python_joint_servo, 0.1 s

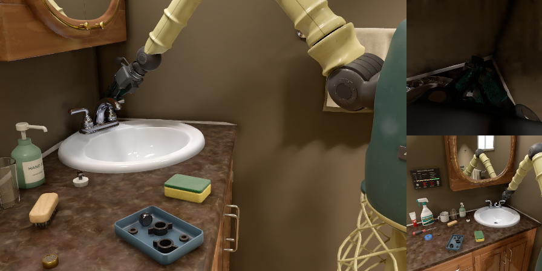R joints 162 34 -56 104 0 12 15, 469 -973 111, 38 -66 -65, -92 -29 -25, 0. Torso joints 507. Camera 1003 316 397, -57 -76 -31, -80 60 1
arm.servo_j([2.836, 0.595, -0.976, 1.823, 0.000, 0.207, 0.262])
arm.gripper.move(0.000)
torso.move(0.507)

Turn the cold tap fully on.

arm.servo_j([2.837, 0.589, -0.976, 1.830, 0.001, 0.211, 0.263])
